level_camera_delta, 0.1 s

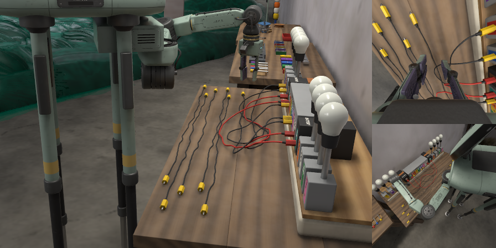R 269 461 1710, 3 100 5, 86 0 -51, 34. Base. Camera 588, 1 37 93, 100 -2 0

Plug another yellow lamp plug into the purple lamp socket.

R502519546502483499500 B500500500
